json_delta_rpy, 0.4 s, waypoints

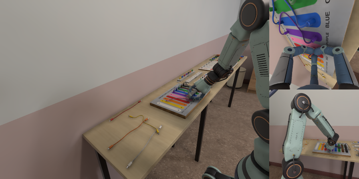R 368 -198 39, 59 18 -79, -68 64 -36, 4, tips 0 -10 133, 7 4 131, -11 7 133. Base. Camera 53 584 495, 66 -62 -42, -72 -69 -9

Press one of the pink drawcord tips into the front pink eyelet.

{"arm": {"position": {"x": 0.4, "y": 0.2, "z": -0.5}, "grip": 0.00, "thumb": {"thumb_x": 0.0, "thumb_y": 7.0, "thumb_z": -6.1}, "index": {"index_x": -0.9, "index_y": 0.0, "index_z": 0.0}, "middle": {"middle_x": 9.1, "middle_y": -6.0, "middle_z": -8.0}}, "base": {"forward": 0.0, "left": 0.1, "turn_left": 0.0}}
